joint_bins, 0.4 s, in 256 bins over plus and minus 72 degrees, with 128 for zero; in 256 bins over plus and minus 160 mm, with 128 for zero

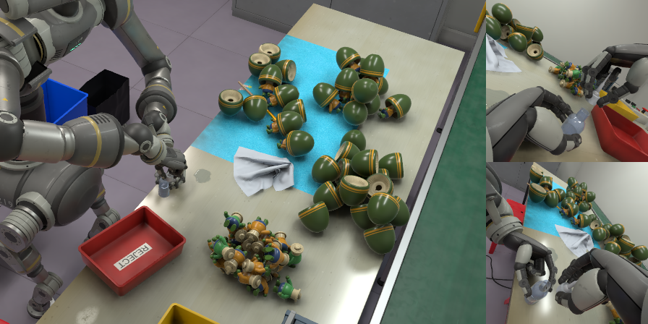R joints 139 53 -123 120 -95 30 -165, 606 -101 846, -8 6 -99, 58 82 0, 11, tips 12 28 103, 19 49 104, 5 53 105, -8 36 47, -19 35 43. L joints 48 29 -58 117 -16 -29 127, 587 -83 791, 17 -95 -26, -98 -18 0, 23, tips 13 -21 104, 20 -57 105, 6 -57 105, -8 -34 54, -18 -33 49. Torso joints 123. Camera 1159 -1114 1959, -25 70 -67, 90 43 11

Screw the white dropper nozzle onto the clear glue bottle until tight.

128 128 128 128 128 128 128 0 128 128 128 128 128 128 128 128 128 128 128 128 128 128 128 127 128 128 127 127 129 128 22 129 122 124 127 134 125 128 133 125 128 128 127 129 128 126 128
